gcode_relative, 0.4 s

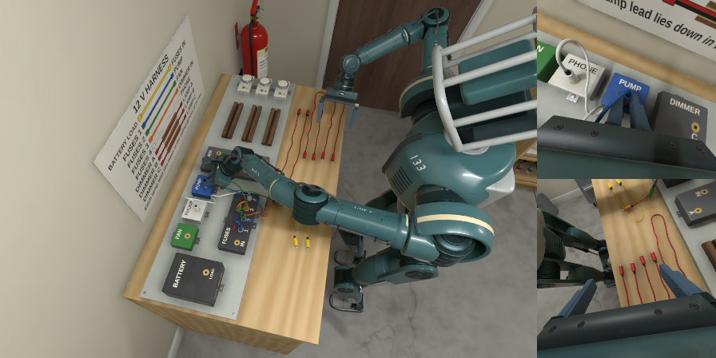R 305 -274 150, 4 62 -79, 100 -9 -2, 110. L 714 32 70, 64 12 -76, 18 -98 0, 13. Base. Camera 386 553 1019, 10 -52 -85, -98 -21 1

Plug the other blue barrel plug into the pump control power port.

T2 G91 G1 X1.1 Y0.2 Z-6.4 A-1.1 B4.0 C0.1 S0.2
